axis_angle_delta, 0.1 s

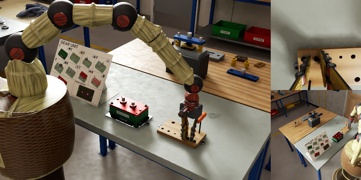R 502 -527 40, 1 0 -100, -8 100 0, 22. Base. Camera -575 -1124 981, 66 56 -50, 65 -76 0

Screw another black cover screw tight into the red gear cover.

position: 0.0 0.0 0.0; rotation: 0.00 -1.00 0.08 0.1; gripper: 0.0
base: 0.0 0.0 0.0
